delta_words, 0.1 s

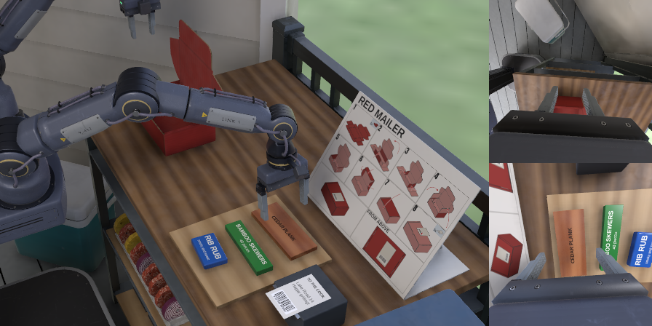R 100 1091 1210, 7 99 -12, -86 0 -51, 99. L -302 988 1879, 0 100 0, 88 0 47, 48. Base. Camera 2043, 0 62 78, 100 -1 0

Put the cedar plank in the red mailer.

R down 32 near 1 tipaway 0 L right 0 B500500500
